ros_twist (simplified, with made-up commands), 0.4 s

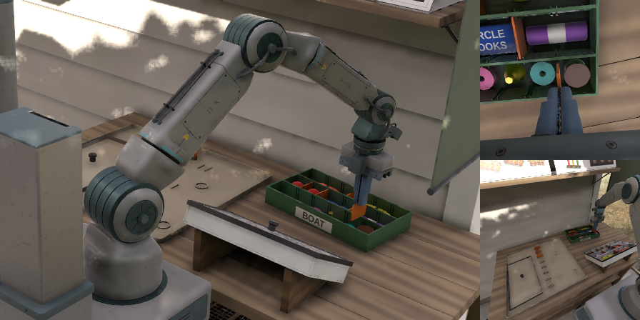R 608 -206 106, 0 0 -100, -15 -99 0, 2. Base. Camera -867 -868 895, 76 51 -41, 58 -81 7

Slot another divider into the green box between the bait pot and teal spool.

twist: {linear: {x: -0.001, y: -0.002, z: -0.019}, angular: {x: 0.00, y: 0.00, z: 0.00}}
gripper: {position: 0.000}
cmd_vel: {linear: {x: 0.000, y: 0.000}, angular: {z: 0.000}}
